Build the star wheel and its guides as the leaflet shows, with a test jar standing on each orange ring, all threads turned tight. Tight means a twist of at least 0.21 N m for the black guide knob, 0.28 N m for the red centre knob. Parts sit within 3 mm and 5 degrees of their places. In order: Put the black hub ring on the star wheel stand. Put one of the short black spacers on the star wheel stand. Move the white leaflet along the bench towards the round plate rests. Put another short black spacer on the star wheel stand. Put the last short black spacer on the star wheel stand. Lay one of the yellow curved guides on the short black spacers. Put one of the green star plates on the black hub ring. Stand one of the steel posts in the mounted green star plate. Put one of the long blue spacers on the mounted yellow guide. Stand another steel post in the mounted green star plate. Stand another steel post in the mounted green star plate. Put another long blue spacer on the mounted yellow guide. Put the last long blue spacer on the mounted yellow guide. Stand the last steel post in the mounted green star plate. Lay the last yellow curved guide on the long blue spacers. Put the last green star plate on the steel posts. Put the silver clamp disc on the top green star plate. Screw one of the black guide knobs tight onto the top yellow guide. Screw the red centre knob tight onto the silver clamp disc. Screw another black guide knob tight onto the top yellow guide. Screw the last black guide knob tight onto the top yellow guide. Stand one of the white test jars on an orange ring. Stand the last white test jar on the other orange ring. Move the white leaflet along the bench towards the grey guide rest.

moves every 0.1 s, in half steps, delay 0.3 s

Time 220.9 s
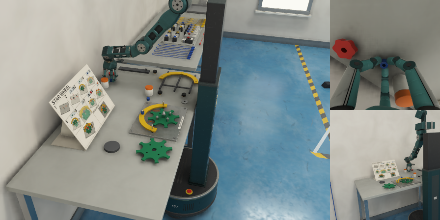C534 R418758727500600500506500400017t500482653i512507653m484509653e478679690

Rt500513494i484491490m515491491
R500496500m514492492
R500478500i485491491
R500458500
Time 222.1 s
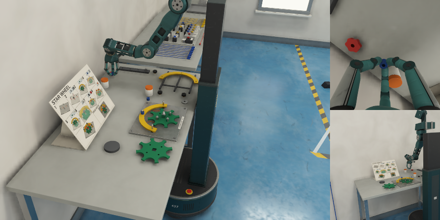C534 R423744724500600501509501400013t500482652i510506652m487508652e488686686

R562528407505474496500i486490492m513491492
R562528407505474496500i486490492m513491492
R564524411502472497500i486490491m513491492
R567520410502468497500i486490491m513491492
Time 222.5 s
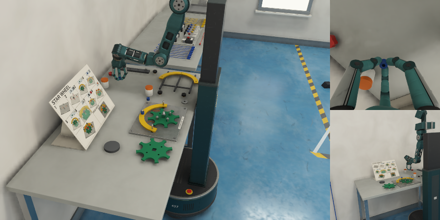C534 R438746707502600507527506404013t500482652i510506652m487508652e506694677

R571514412501466498500i486490491m513491492
R574508415499466497500i486490491m513491492
R578500420498464496500i486490491m513491492
R580492424497462498500i486490491m513491492
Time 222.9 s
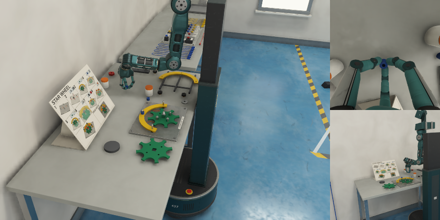C534 R451751688502599511546508412013t500482652i510506652m487508652e524696673

R582484432496460499500i487490491m513491492
R581478436494460498500i487490491m513491492
R579474442495462497500i487489491m513491492
R577472446495462497500i487489491m513491492
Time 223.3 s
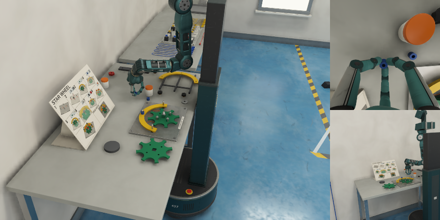C534 R467751671501599512568508427013t500482652i510506652m487508652e539696679

R574472451493460496500i487489491m513491492
R572470454493460496500t500513493i487489491m512490492
R569470457491462496500i487489491m512490492
R570472460492462494500i487489491m512490492
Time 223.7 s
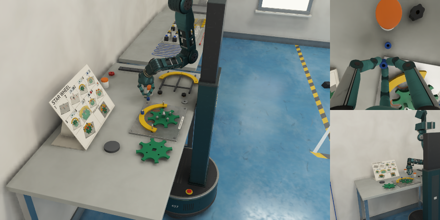C534 R484745659498600509586507449013t500482652i510506652m487508652e545693692

R568480463493462496500t500513494i487489491m512490492
R561488466493466496500i487489491m512490492
R544508477495474497500i487489491m512490492
R527522484497484498500i487489491m512490492
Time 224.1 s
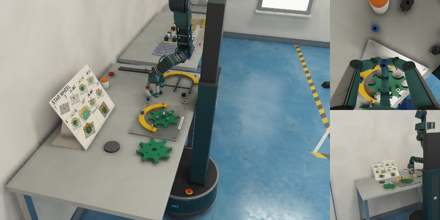C534 R499739650498600504597503475013t500483652i510506652m487508652e539690705

R514520493i487489491m512490492
Ri487489491m512490492
R501502498499500497500i488488491m512490492
R500500500i488488491m512490492
